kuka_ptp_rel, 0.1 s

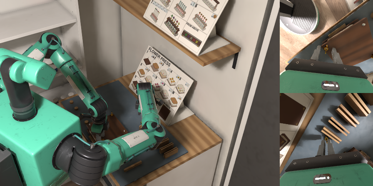R joints 63 3 -71 48 59 -84 -74, 719 -18 57, 0 0 -100, -89 -45 0, 9. L joints 96 17 -130 112 81 -53 -152, 451 60 85, 0 0 -100, 92 38 0, 39. Torso joints 771. Base. Camera -385 -789 1366, 62 45 -64, 59 -81 0

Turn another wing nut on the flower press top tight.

R: GRIP(9.5)
L: PTP_REL {A1 -0.19, A2 0.15, A3 0.11, A4 0.20, A5 -0.72, A6 -0.05, A7 2.79}
